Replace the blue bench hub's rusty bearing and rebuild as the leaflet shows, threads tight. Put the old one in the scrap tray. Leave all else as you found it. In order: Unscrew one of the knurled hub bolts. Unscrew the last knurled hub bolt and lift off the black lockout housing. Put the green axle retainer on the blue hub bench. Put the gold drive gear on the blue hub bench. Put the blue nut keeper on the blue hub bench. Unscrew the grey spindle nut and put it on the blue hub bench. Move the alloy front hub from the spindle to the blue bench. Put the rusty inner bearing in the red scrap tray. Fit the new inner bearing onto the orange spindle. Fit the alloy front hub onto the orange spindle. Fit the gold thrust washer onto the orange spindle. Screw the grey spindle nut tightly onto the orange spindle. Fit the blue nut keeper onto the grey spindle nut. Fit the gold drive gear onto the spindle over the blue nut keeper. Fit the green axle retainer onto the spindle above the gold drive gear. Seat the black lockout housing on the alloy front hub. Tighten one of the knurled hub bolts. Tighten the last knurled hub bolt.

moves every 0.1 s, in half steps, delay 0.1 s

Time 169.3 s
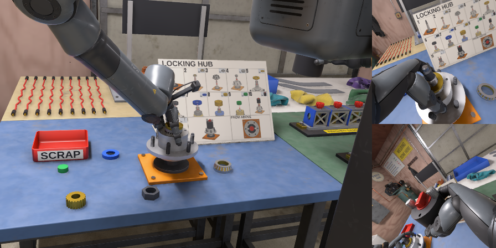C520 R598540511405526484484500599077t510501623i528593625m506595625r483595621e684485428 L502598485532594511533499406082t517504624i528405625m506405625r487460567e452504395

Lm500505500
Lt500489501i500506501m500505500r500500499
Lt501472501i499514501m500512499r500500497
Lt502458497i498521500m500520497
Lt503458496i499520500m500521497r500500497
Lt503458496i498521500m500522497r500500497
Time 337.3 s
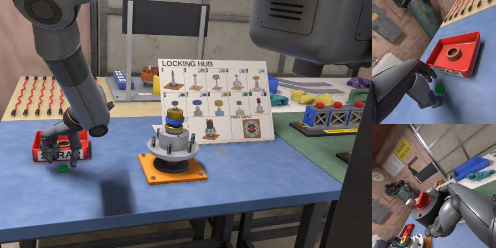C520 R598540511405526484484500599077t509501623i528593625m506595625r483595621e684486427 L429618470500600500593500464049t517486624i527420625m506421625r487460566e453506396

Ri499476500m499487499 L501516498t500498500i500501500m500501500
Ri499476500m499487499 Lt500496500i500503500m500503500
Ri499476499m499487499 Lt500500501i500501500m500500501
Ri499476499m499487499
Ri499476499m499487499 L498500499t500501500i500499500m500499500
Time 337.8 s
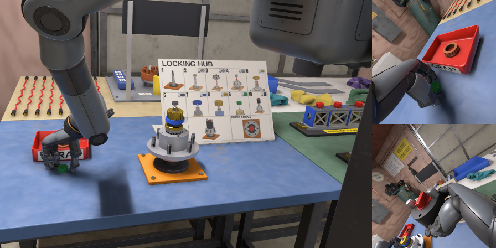C520 R598540511405526484484500599077t509501623i528593625m506595625r483596621e684486427 L429622469500600500593500464042t517483624i526423625m506424625r487460566e455510397

Ri499476499m499487499
Ri499476499m499487499 Lt500496499i500503500m500504499
Rt509542496i499476499m499487499 Lt500494500i500505500m500506500
Ri499476499m499487499
Ri499476499m499487499 Lt500496500i500505500m500505500
Ri499476499m499487499 Lt500495500i500505500m500505500
Ri499476499m499487499 Lt500495500i500505500m500505500
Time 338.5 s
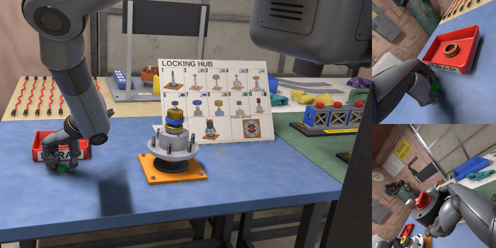C520 R598540511405526484484500599077t509501623i528593625m506595625r483595621e684486427 L429622470500600500593500464033t517478624i526428625m506429625r487460566e455510397

Ri499476499m499487499 Li500505500m500505500
Ri499476499m499487499 Lt500495500i500505500m500505500
Ri499476499m499487499 Lt500495500i500505500m500505500
Ri499476499m499487499 Lt500499500i500501500m500503500
Ri499476499m499487499 Lt502483495i499507498m500507497r500500499
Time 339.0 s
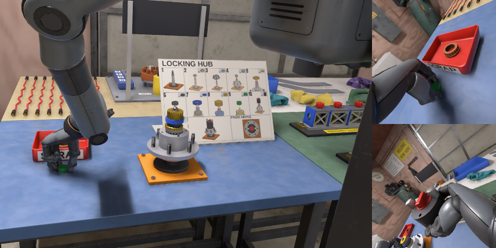C520 R598540511405526484484500599077t509501623i528593625m506595625r483595621e684486427 L429622470500600500593500464023t517475624i525435625m506436625r487460566e455510397

Ri499476499m499487499 Lt503469488i499514495m500513493r500500497
Ri499476499m499487499 Lt505460482i498519493m500518491
Ri499476499m499487499 Lt505463483i498520492m500517491r500500497
Ri499476499m498487499 Lt505467486i498520493m500517493r500500497
Ri499476499m498487499 Lt504474491i499516495m500513495
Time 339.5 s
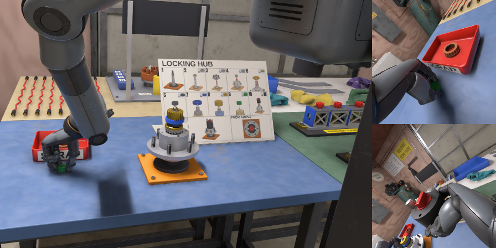C520 R598540511405526484484500599077t509501623i528593625m506595625r483595621e684486427 L429622470500600500593500464017t516470623i525435625m506438624r487460563e455510397

Ri499477499m498487499 Lr500500497
Ri499477499m498487499 L500498497m500513494r500500497
Ri499476500m498487500 L500490497
Ri499476500m498487500 L498478499r500499498
Ri499476500m498487499 L498458499e481466492
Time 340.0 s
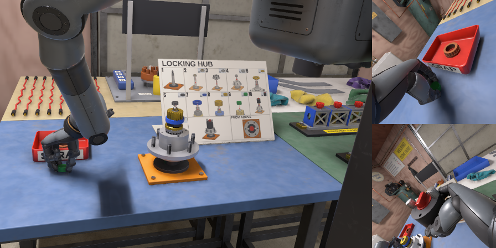C520 R598540511405526484484500599077t509501623i528593625m506595625r483595621e684486427 L429622469500600500593500465018t516471623i525435625m506438624r487460559e455509397

Rt509542496i499476499m498486499 L501444498e478456486
Ri499476499m498486499 L510434501t504471489i499517494m500514494r500499499e477452484
Ri499476499m498487499 L520434501t505468487i498519493m500515493e480454483
Ri499476499m498487499 L536438504500504500500t504472489i499517494m500514494r500499499e483458489
Ri499476499m498487499r501493501 L552446510500508500500t505468487i498519493m500515493r500499499e488466493
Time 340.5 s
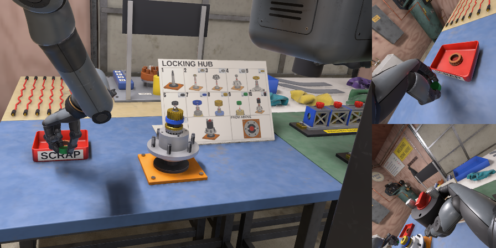C520 R598540511405526484484500599077t510501623i528593625m506595625r483595621e684486427 L431607470500600500593500464018t516471623i525435625m506438624r487458557e449498393

Ri499476499m498487499 L572452514500512500500t506465484i498521492m500517491e493474499
Ri499476499m498487499 L585456517500512500500t506463483m500518491e498482509
Ri499476499m498487499r500494500 L591458516500512500500e500484513
Ri499476499m498487499 L595458517500512497500i498522491e501488517
Ri499476499m498487499 L592456517498512499500e503490521
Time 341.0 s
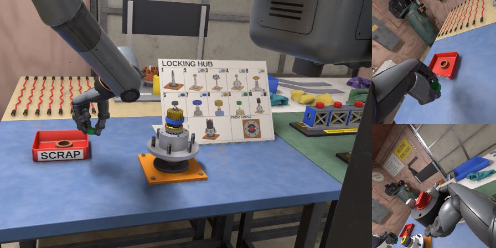C520 R598540511405526484484500599077t510501623i528593625m506595625r483595621e684486427 L451593474499600501589501455017t516470623i525435625m506438624r486457556e448491393

Ri499476499m498487499 L592458517500514500500e505492525
Ri499476499m498487499 L592458517500514500500t505470488i499518493m500514493e508494531
Ri499477499m498487499r501493501 L592458517500512500500t504474491i499516495m500512495e510494535
Ri499477499m498487499 L594456519500512500500e513496540
Ri499476499m499487499 L592458515498512499500e516496543
